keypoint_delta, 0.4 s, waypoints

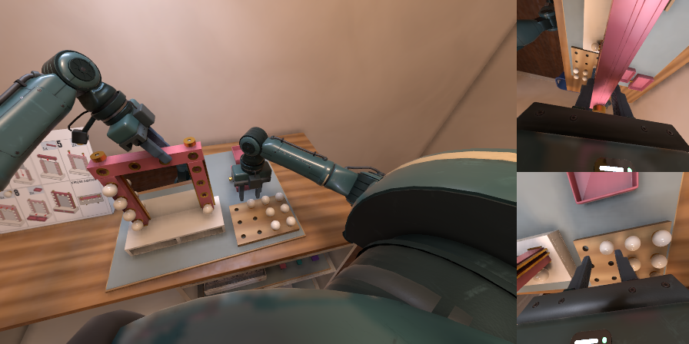R -29 515 424, -8 100 -4, 96 9 28, 43. L -225 306 385, 41 90 13, -29 -1 96, 31. Base. Head -35 44. Camera 604, 0 69 72, 100 0 0

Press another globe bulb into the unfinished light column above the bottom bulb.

R501500512505500486506499484 L502514500509500468491499528 B500500500
